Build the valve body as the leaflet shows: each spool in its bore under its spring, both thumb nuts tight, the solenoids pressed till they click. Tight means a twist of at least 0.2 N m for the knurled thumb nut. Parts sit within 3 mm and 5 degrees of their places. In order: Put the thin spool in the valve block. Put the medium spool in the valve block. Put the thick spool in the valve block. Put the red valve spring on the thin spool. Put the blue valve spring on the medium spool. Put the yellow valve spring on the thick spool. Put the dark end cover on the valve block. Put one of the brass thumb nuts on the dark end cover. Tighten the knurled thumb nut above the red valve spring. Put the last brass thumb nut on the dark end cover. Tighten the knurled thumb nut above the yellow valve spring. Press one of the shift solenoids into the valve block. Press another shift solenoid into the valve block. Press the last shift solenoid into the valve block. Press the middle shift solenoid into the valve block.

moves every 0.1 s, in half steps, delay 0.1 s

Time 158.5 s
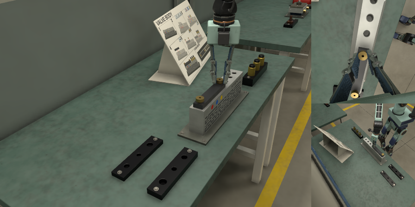C531 R547609472500600499599500486023e623497485

hold
hold
R499500502500512500500
R499500502500526500500
R499500502500534500500
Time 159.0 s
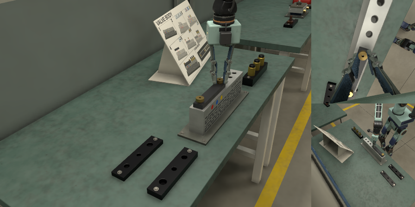C531 R547609472500600499600500496022e623498486

R499500502500534500500
R499500502500522500500
R500500500500510500500
hold
hold
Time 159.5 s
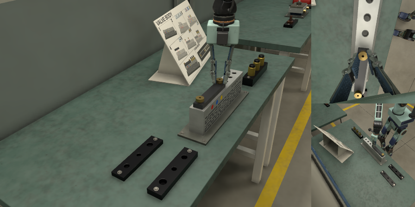C531 R547609472500600499598500478022e623497484

R500482500500502500515
R503466503502502501519
R514450515507496505500
R530460529510486508500
R546482552516476510500
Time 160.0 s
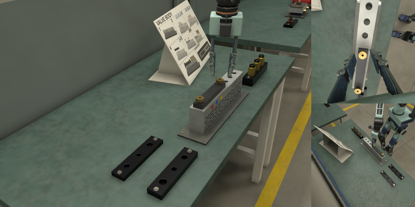C531 R549601474497600502598503481042e626492483

R559502567523468512500
R565514574528464512500e565456491
R565518574530466510500e556462486
R565520575530468510500e546462476
R564518571530468510500e536464470
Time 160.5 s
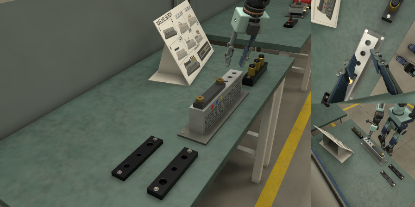C531 R565604493482596523598515514042e643480481

R557514560527472507500
R549512553523476506500
R544514551522478503500
R550520551523476502500e526508528
R551522554525476502500e546524563
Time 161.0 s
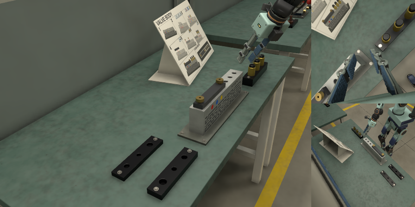C531 R579608507469588537591515539042e650474475

R554522559528476504500e554536576
R554524563533474503500
R547528554531476502500
R535530540520484503500
R518522521512490502500
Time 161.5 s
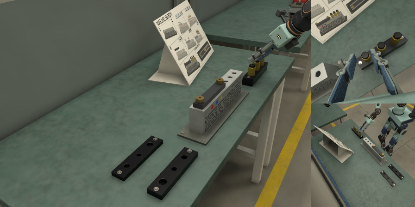C531 R594615524456574551578503562042e663484494

R506510506
hold
hold
R490508503501500498500
R482514504
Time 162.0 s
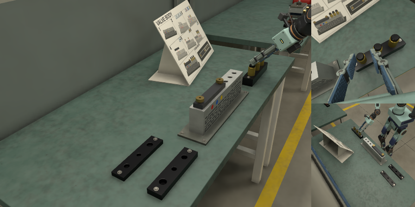C531 R595617526454572553576501565042e666488499

R478516503501500498500
R485512501
R492508499501500498500
hold
hold
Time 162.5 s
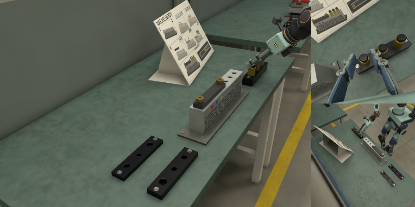C531 R591620526456572553576499565042e661492501

R500500500500500500471
hold
hold
hold
R500500500
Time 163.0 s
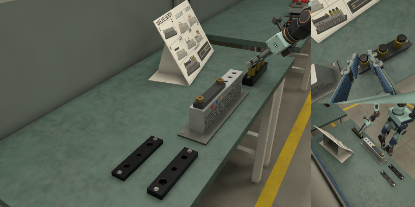C531 R591620526455572553576499565024e661492501

hold
hold
hold
R502482501
R500460500
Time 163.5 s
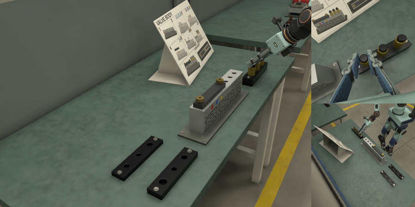C531 R591620526456572553576500565023e661492501

R495440496500498500500
R486432487502496501500
R464432464501488503500
R444438440499480502500
R435440431499476502500
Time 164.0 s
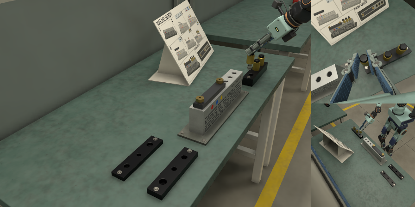C531 R586604520452572550572500570023e663478487

R433444430499476502500
R433456432499476502500
R439474439499478502500
R456496455499484502500
R476510472499490502500
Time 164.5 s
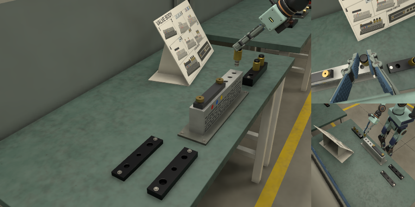C531 R569593502442572538555501583023e660470473

R491510490
hold
hold
R500498500
hold
R501502498
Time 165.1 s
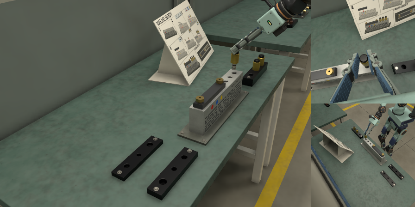C531 R567594500440572536553501585023e658472476

R502508494501500498500
R502510494
R502510494501498498500
R502510494
R501510498
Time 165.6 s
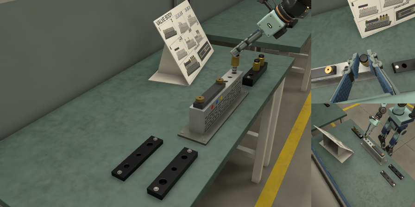C531 R567597499441572536552500585023e657473477

R500510500
R500510500
R501510498
R501512498
R500512500
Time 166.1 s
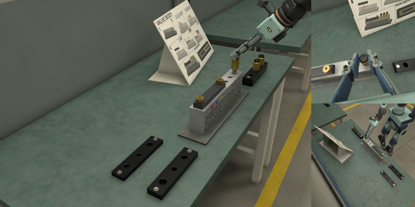C531 R567600499441572536552500585023e656475480

R500512500
R500510500
R500510500
R502510501
R502510501
